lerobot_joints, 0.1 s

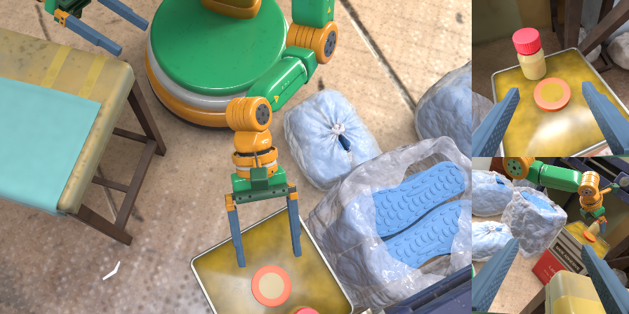R joints -21 21 19 128 -79 86 -93, 254 -65 491, 18 95 -24, 91 -7 40, 80. L joints 20 17 -16 95 -19 -69 -132, 522 283 427, 73 41 -54, 49 -87 0, 80. Torso joints 332. Camera 613 256 1137, -31 -10 -95, -33 94 0
{"right_j1.pos": -21.2, "right_j2.pos": 21.5, "right_j3.pos": 18.9, "right_j4.pos": 127.6, "right_j5.pos": -78.5, "right_j6.pos": 86.2, "right_j7.pos": -92.6, "right_grip.pos": 100, "left_j1.pos": 20.4, "left_j2.pos": 17.2, "left_j3.pos": -15.9, "left_j4.pos": 95.5, "left_j5.pos": -19.0, "left_j6.pos": -69.3, "left_j7.pos": -132.0, "left_grip.pos": 100, "t1.pos": 332.4}

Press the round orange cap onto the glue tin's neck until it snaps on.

{"right_j1.pos": -21.2, "right_j2.pos": 21.5, "right_j3.pos": 19.0, "right_j4.pos": 127.6, "right_j5.pos": -78.6, "right_j6.pos": 86.1, "right_j7.pos": -92.6, "right_grip.pos": 100, "left_j1.pos": 19.7, "left_j2.pos": 17.1, "left_j3.pos": -16.2, "left_j4.pos": 98.4, "left_j5.pos": -19.3, "left_j6.pos": -71.9, "left_j7.pos": -132.4, "left_grip.pos": 100, "t1.pos": 332.4}
